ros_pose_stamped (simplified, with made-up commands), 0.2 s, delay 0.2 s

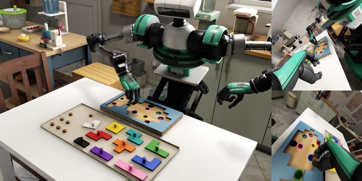R 411 -65 75, 1 0 -100, 27 96 1, 11, tips 15 34 125, 24 59 126, 6 61 126, -10 41 63, -22 39 57. L 322 365 164, 6 -28 -96, -18 94 -28, 26, tips 15 -26 124, 23 -67 125, 6 -67 125, -10 -40 67, -21 -39 60. Base. Camera 1394 571 737, -75 -47 -46, -55 84 3
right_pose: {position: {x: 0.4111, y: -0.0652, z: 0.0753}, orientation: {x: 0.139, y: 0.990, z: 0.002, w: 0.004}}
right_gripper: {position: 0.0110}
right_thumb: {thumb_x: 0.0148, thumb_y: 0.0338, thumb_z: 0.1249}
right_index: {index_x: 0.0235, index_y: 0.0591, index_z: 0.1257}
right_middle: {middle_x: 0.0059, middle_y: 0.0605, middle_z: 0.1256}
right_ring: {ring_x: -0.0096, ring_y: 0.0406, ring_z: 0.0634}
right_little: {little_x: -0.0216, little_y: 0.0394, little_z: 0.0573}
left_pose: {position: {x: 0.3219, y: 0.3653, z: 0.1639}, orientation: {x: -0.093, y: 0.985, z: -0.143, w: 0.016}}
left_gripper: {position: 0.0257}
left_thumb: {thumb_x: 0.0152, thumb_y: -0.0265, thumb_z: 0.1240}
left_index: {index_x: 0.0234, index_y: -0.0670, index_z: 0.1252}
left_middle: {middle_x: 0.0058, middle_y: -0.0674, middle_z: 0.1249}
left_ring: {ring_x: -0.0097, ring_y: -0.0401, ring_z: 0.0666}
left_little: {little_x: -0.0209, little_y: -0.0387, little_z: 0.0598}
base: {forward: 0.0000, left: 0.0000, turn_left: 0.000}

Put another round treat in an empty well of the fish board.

right_pose: {position: {x: 0.3316, y: -0.0174, z: 0.0619}, orientation: {x: 0.029, y: 1.000, z: 0.003, w: 0.000}}
right_gripper: {position: 0.0000}
right_thumb: {thumb_x: 0.0150, thumb_y: 0.0384, thumb_z: 0.1239}
right_index: {index_x: 0.0231, index_y: 0.0571, index_z: 0.1251}
right_middle: {middle_x: 0.0059, middle_y: 0.0582, middle_z: 0.1248}
right_ring: {ring_x: -0.0097, ring_y: 0.0406, ring_z: 0.0633}
right_little: {little_x: -0.0214, little_y: 0.0393, little_z: 0.0577}
left_gripper: {position: 0.0261}
left_thumb: {thumb_x: 0.0153, thumb_y: -0.0262, thumb_z: 0.1241}
left_index: {index_x: 0.0234, index_y: -0.0672, index_z: 0.1252}
left_middle: {middle_x: 0.0058, middle_y: -0.0676, middle_z: 0.1249}
left_ring: {ring_x: -0.0098, ring_y: -0.0401, ring_z: 0.0667}
left_little: {little_x: -0.0207, little_y: -0.0387, little_z: 0.0598}
base: {forward: 0.0001, left: 0.0001, turn_left: 0.000}
